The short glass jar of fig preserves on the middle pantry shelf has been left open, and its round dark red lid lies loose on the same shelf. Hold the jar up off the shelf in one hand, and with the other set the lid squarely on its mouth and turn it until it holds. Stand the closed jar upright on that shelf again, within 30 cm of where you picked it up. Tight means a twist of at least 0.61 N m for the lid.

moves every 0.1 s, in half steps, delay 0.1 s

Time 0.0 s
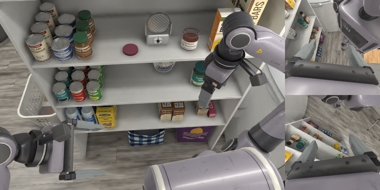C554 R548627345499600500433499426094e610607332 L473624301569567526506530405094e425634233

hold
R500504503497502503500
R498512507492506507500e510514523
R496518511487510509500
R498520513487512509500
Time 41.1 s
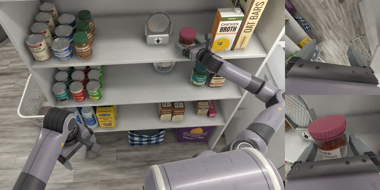C554 R551675459460520589591501541094e628671364 L447673318501600500438501421094e429638250

R515494468
R523488450
R530486437e534516454
R533484426502500499500e541518443
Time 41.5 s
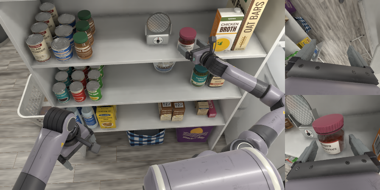C554 R554673452460520589591501541094e632672360 L447673318501600500438501421094e429638250

R533484423e538520440
R530486431
R523488448
R512494471
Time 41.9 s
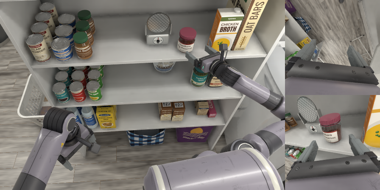C554 R561670437460519590591501541094e639676348 L447673317501600500438501421094e429638250

hold
R500500500
hold
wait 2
R501500502
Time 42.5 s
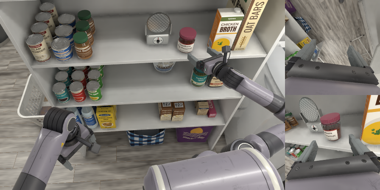C554 R562669435460520590591501541094e641676345 L447673317501600500438501421094e429638250

R503502503
hold
R500500500
hold
hold
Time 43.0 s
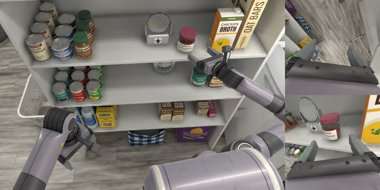C554 R562669435460520590591501541094e641676345 L447673318501600500438501421094e429638250

hold
hold
hold
hold
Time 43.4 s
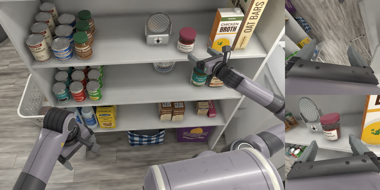C554 R562669435460520590591501541094e641676345 L447673318501600500438501421094e429638250

hold
hold
hold
hold
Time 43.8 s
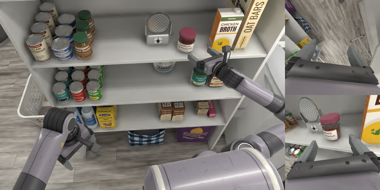C554 R562669435460520590591501541094e641676345 L447673318501600500438501421094e429638250

done
